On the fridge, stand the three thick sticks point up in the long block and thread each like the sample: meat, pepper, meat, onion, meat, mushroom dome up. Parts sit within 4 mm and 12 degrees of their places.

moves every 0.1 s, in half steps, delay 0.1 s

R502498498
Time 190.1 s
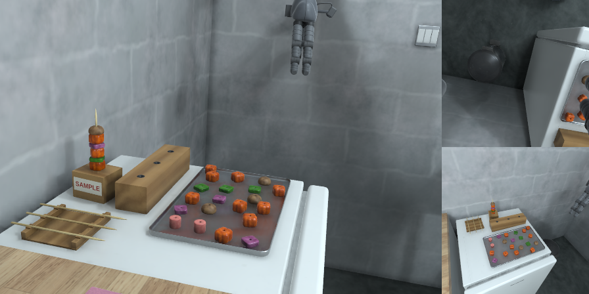C518 R555537560500600500490500400152t500408677i515590678m485590678e630414631

B501503500
B505512500
R501496494 B509524500
B513535500
B517544500
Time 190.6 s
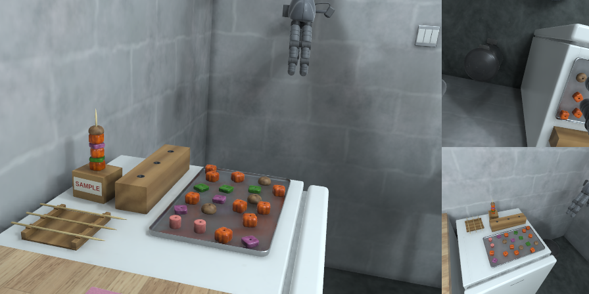C518 R551537554500600500490500400152t500408677i515590678m485590678e627414625

B519551500
B521556499
B522558499
B522558500
B520555501
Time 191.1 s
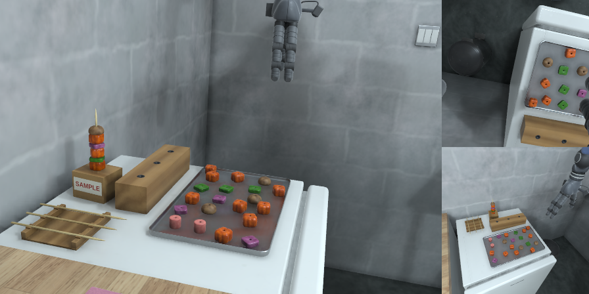C518 R537537525500600500490500401152t500408677i515590678m485590678e614414599

B518548500
B515540500
B511530500
B507518500
hold
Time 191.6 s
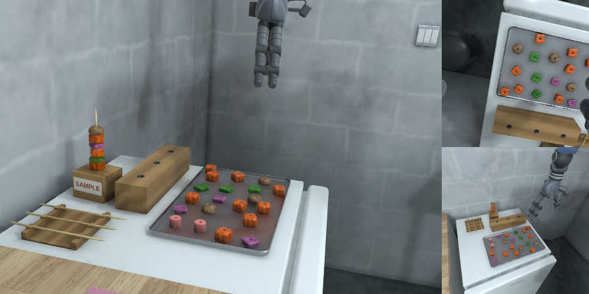C518 R527537504500600500490500401152t500408677i515590678m485590678e604415576

hold
hold
hold
hold
hold
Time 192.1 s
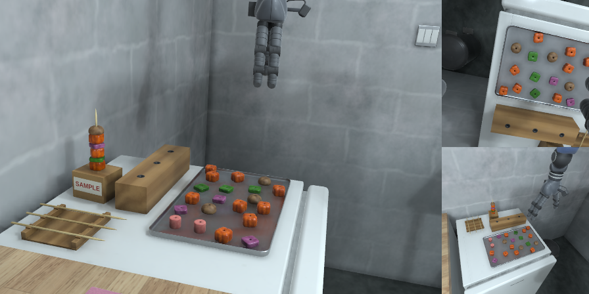C518 R526537504500600500490500400152t500408677i515590678m485590678e602414574

hold
hold
hold
hold
R502496498
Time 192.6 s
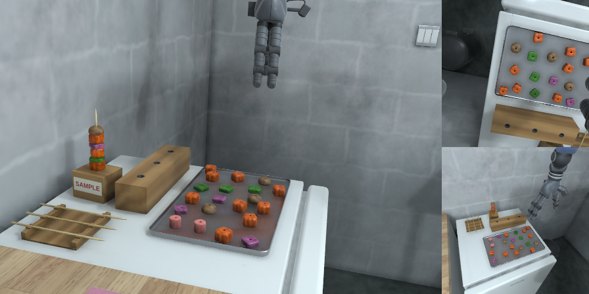C518 R526537504500600500490500401152t500408677i515590678m485590678e602414574

R502494502
R502492504500502502500
R501492508
R503492510500502502500
R503490512500502502500
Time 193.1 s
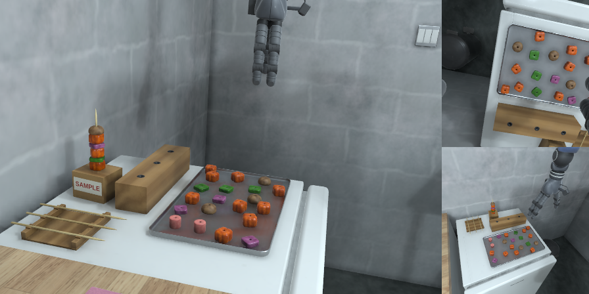C518 R526536506499600500489500401152t500408677i515590678m485590678e604415575

R502488514500504502500e519498510
R502488516500504504500e521498508
R504488519e523502513
R504486521500504504500e527506515
R504486523500506504500e528506517
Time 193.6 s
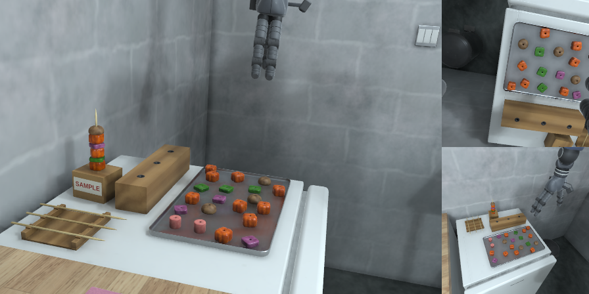C518 R526533511497600499486499401152t500408677i515590678m485590678e609414578

R505486525500504504500e530506517
R505484527500504504500e532506518
R507486527500506504500e534508520
R507486529499506506500e536508520
R507484529499506506500e538510520
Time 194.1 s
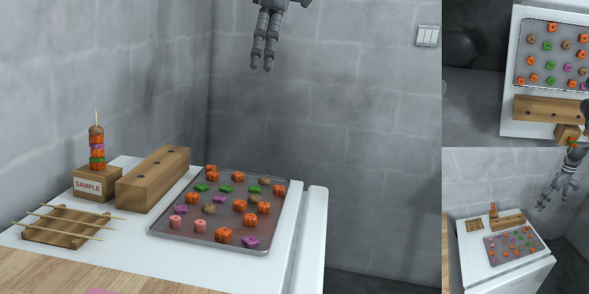C518 R527530519492600498481497402152t500408677i515590678m485590678e618415582

R507484529497506506500e540512523
R507484531497506506500e542514523
R508486533497506506500e542516523
R511486531497506506500e544518523
R511486531497506506500e544520523
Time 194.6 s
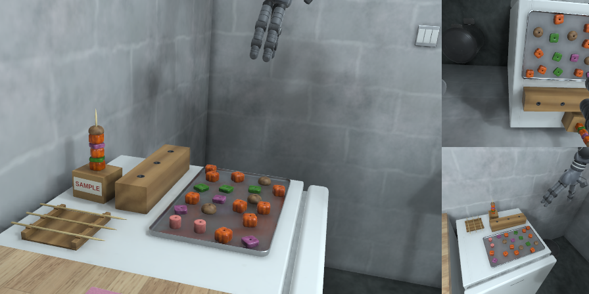C518 R529526528487599495476492403152t500408677i515590678m485590678e630417588

R511488531497506506500e544522523
R511488531497506506500e546524523
R513490532495506506500e548528523
R513492530495506508500e548530523
R511492527495506508500e546534523
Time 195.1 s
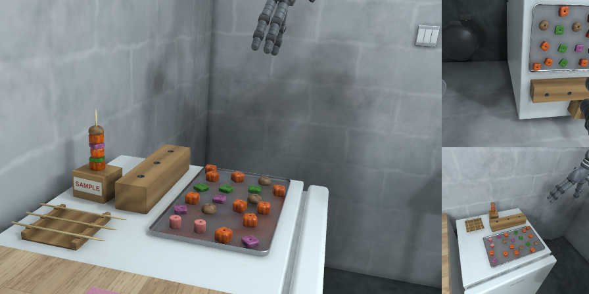C518 R531524538481598492471486405152t500408677i515590678m485590678e643423594

R511494525495506506500e542536523
R511496525495506506500e542540523
R511496523495506508500e544542523
R510498521493504507500e544546523
R510500517493504507500e540548523
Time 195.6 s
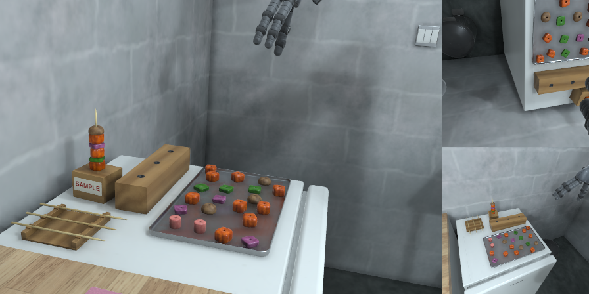C518 R534523546473596487467479408152t500408677i515590678m485590678e655432599

R508502515493504507500e536552522
R507502513493504507500e534554520
R505504511493502507500e532556520
R503506506493502507500e528560519
R502508504491502507500e526564519
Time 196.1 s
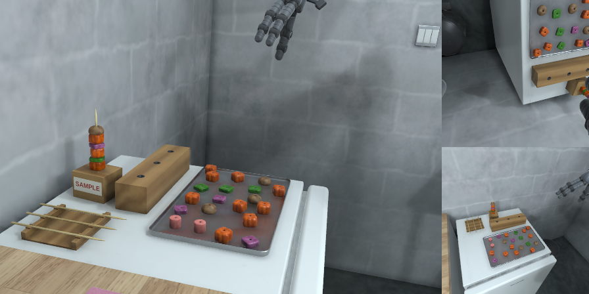C518 R535525550466592481466469411152t500408677i515590678m485590678e665444605

R500508500491500507500e522564517
R498506496491500507500e518566516
R497508492491500507500e514570516
R493508489491500507500e510572515
R491510487491498507500e505572513
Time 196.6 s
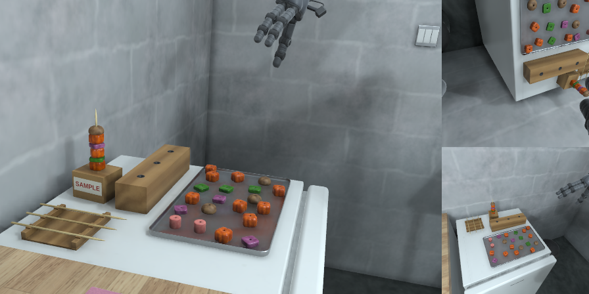C518 R534528550460588473468459414152t500408677i515590678m485590678e670460609

R488510483493498507500e501570512
R486508478493498509500e497570508
R485506476491496507500e491570507
R481506474491496507500e487568507
R479508473493496507500e483560504
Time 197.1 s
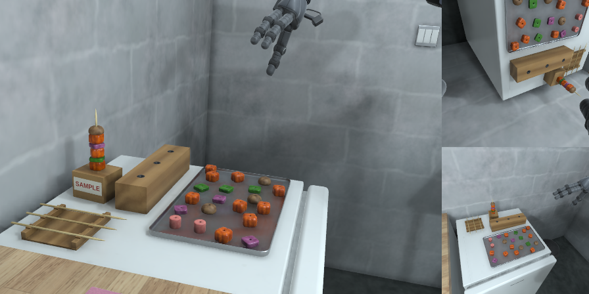C518 R530531545455582464474449418152t500408677i515590678m485590678e669481611

R477506469493496505500
R477504469493496505500e484540502
R479508472494496503500e490514501
R479504472496498504500e484516500
R479508472496498504500e480522500
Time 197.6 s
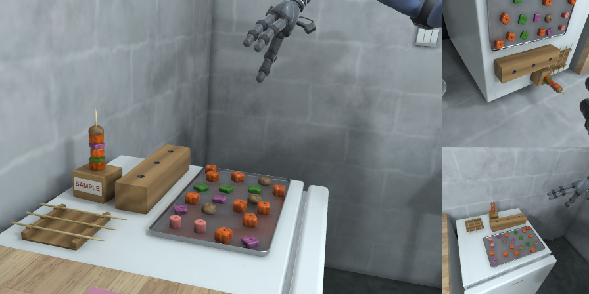C518 R525534538453577458479444420152t500408677i515590678m485590678e663494612

R479508473e482526498
R479508473498496502500e480522498
R479508472498496502500e476520497
R479506470498496502500e474518497
R481504468e474516497
